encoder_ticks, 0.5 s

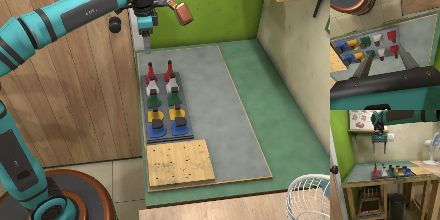R joints -35 -4 90 0 94 33, 509 313 219, 0 0 -100, -3 100 0, 70. Base. Camera 520 -623 823, 3 70 -71, 100 -8 -4
1651,1999,3069,2049,3120,2426,70,0,0,2048

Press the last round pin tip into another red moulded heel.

done
